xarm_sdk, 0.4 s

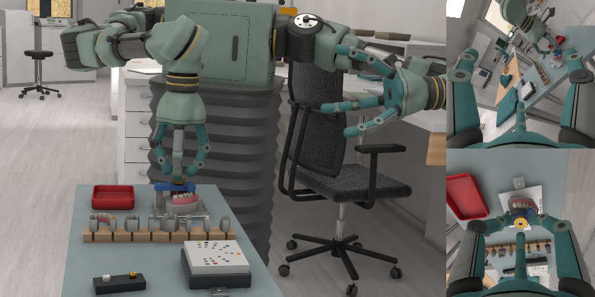R 543 39 81, 0 0 -100, 32 95 0, 33, tips 0 -24 147, 21 12 146, -21 12 146. L 534 320 242, 31 -95 -8, -88 -25 -40, 142, tips 0 82 147, 71 -41 147, -71 -41 147. Base. Camera 1608 321 381, -96 -18 -22, -20 98 6
right.set_servo_cartesian([543.0, 38.7, 80.8, 179.9, 0.2, 161.6])
right.set_gripper_position(197)
right.move_thumb(0.0, -24.5, 146.5)
right.move_index(21.1, 12.4, 146.2)
right.move_middle(-21.1, 12.4, 146.2)
left.set_servo_cartesian([534.1, 320.4, 241.7, -101.8, -66.1, -151.2])
left.set_gripper_position(850)
left.move_thumb(0.0, 82.0, 146.6)
left.move_index(71.1, -41.1, 146.5)
left.move_middle(-71.1, -41.0, 146.5)
base.move(0.0, 0.0, 0.0)

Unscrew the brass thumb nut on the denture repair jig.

right.set_servo_cartesian([543.4, 38.8, 70.2, 179.9, 0.3, 161.6])
right.set_gripper_position(125)
right.move_thumb(0.0, -18.1, 146.5)
right.move_index(15.5, 9.4, 146.2)
right.move_middle(-15.5, 9.4, 146.2)
left.set_servo_cartesian([534.0, 320.3, 241.7, -101.8, -66.0, -151.2])
base.move(0.1, 0.1, 0.0)
